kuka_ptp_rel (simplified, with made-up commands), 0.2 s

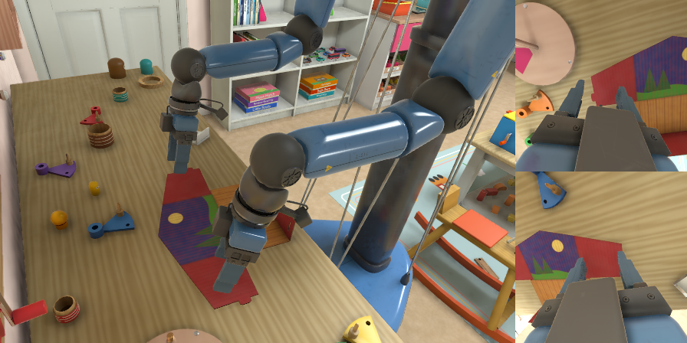R joints -5 7 84 7 -77 11, 533 -151 62, 24 13 -96, -10 -98 -16, 60. L joints -2 11 81 4 -74 -26, 571 183 75, 31 -8 -95, -46 -89 -7, 60. Torso joints 737. Camera 736 512 560, -44 -67 -61, -86 50 7

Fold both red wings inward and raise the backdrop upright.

R: PTP_REL {A1 -0.68, A2 0.08, A3 -3.20, A4 -4.01, A5 4.65, A6 1.25}
L: PTP_REL {A1 0.73, A2 3.11, A3 -8.48, A4 0.82, A5 4.24, A6 9.85}
